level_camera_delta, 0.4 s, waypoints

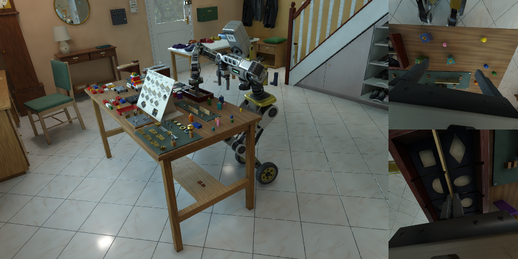R -42 771 2197, 0 100 0, -84 0 -54, 3. L 154 638 1911, 0 100 0, 37 0 -93, 110. Base. Camera 1609, -4 45 89, 100 8 0

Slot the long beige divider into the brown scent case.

R500502500500500500517 L500501500 B500500500
